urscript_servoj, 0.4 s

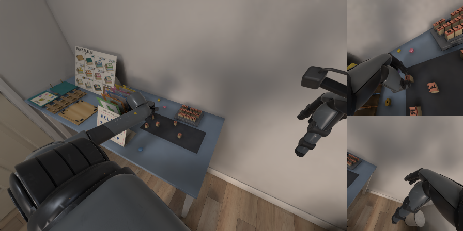R joints 94 67 -55 120 -99 94 -107, 440 -53 382, 0 0 -100, 100 0 0, 96, tips 17 -13 122, 29 106 123, 6 107 125, -18 107 121. L joints -19 53 4 109 26 -60 47, 459 533 32, -1 0 -100, -84 -54 1, 3, tips 17 -33 124, 25 -62 125, 6 -44 75, -13 -40 67. Torso joints 665. Camera 111 52 621, 53 45 -72, 65 -76 0
servoj([1.6368, 1.1729, -0.9650, 2.0979, -1.7286, 1.6448, -1.8674]) # right
rq_move(0) # right
set_thumb([0.017, -0.013, 0.122]) # right
set_index([0.029, 0.106, 0.123]) # right
set_middle([0.006, 0.107, 0.125]) # right
set_ring([-0.018, 0.107, 0.121]) # right
servoj([-0.3306, 0.9213, 0.0733, 1.8993, 0.4521, -1.0439, 0.8266]) # left
rq_move(246) # left
set_thumb([0.017, -0.033, 0.124]) # left
set_index([0.025, -0.062, 0.125]) # left
set_middle([0.006, -0.044, 0.075]) # left
set_ring([-0.013, -0.040, 0.067]) # left
set_torso([0.665])

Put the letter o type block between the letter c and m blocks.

servoj([-0.3385, 0.9407, 0.1060, 1.9349, 0.4822, -1.0801, 0.8228]) # left
rq_move(255) # left
set_thumb([0.020, -0.051, 0.117]) # left
set_index([0.024, -0.045, 0.118]) # left
set_middle([0.006, -0.044, 0.069]) # left
set_ring([-0.013, -0.041, 0.062]) # left
